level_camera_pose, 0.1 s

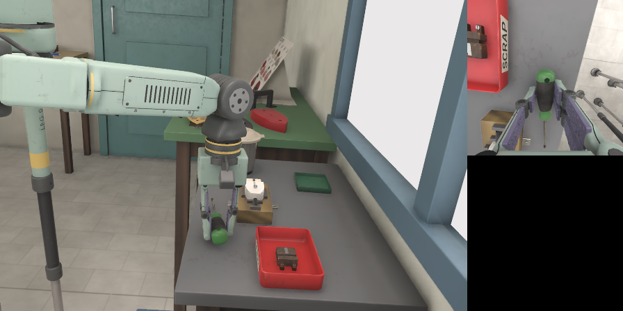R -4 386 662, 0 100 0, -99 0 -13, 29. Base. Camera 1123, 2 35 94, 100 -6 0
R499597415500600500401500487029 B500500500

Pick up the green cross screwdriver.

R500592414501600496401500488024
